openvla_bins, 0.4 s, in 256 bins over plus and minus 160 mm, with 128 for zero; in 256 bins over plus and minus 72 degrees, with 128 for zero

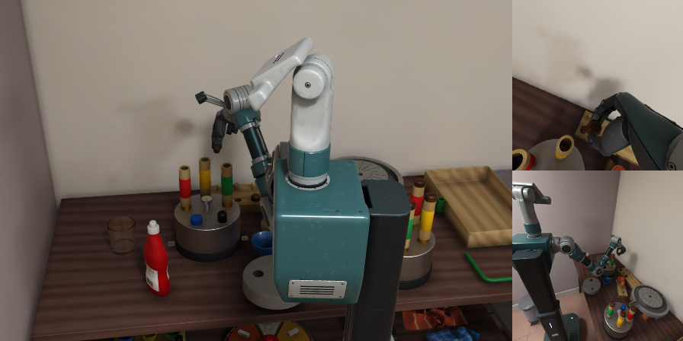R -115 -83 1917, -26 84 48, -7 -51 86, 24, tips 15 26 124, 23 64 125, 6 65 125, -10 43 56, -22 42 51. Base. Camera 2010, 1 -86 -51

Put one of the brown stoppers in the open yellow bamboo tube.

105 135 99 128 123 125 24 128 128 128 128 128 128 128 128 128 128 128 128 128 128 128 128 128 128
